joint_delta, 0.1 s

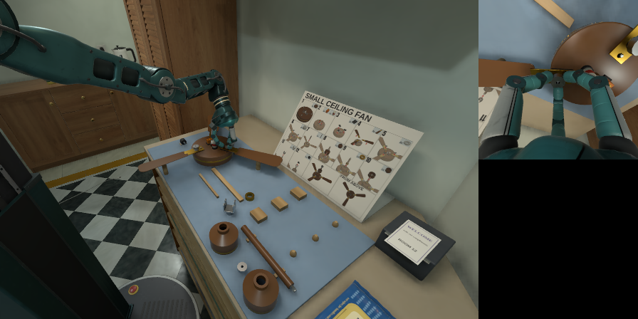R joints -56 54 31 -37 -101 -68, 424 402 91, 0 0 -100, -54 84 0, 21, tips 0 -19 152, 16 9 152, -15 9 152. Torso joints 769. Base. Camera 441 -378 566, 3 81 -58, 100 -6 -2

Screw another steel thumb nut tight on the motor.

R496457592479510406501t500499499i501500499m500500500
